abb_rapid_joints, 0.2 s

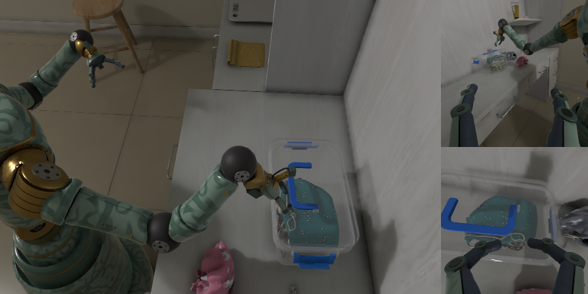R joints 59 46 12 87 16 -106 93, 455 -508 204, 48 -43 -77, -55 -83 12, 26, tips 0 -19 84, 0 18 85. L joints 34 38 -3 109 125 -82 24, 371 117 178, -8 -99 -8, -97 10 -23, 83, tips 0 50 96, 0 -49 97. Torso joints 232. Camera 93 -721 915, 38 47 -80, 76 -65 -1
T_ROB_R: MoveAbsJ [59.2,46.3,11.8,86.6,15.8,-106.1,93.1], vmax, fine, tool0;
T_ROB_R: g_MoveTo 26.5;
T_ROB_R: Set_thumb [0.0,-18.9,84.5];
T_ROB_R: Set_index [0.0,18.4,85.0];
T_ROB_L: MoveAbsJ [33.6,38.1,-3.2,109.1,125.0,-82.5,23.9], vmax, fine, tool0;
T_ROB_L: g_MoveTo 83.2;
T_ROB_L: Set_thumb [0.0,49.7,96.4];
T_ROB_L: Set_index [0.0,-49.4,96.7];
Set_torso [232.0];

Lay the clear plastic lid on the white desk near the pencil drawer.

T_ROB_R: MoveAbsJ [64.5,45.0,10.4,78.4,13.4,-105.7,96.9], vmax, fine, tool0;
T_ROB_R: g_MoveTo 26.9;
T_ROB_R: Set_thumb [0.0,-19.2,84.9];
T_ROB_R: Set_index [0.0,18.8,85.2];
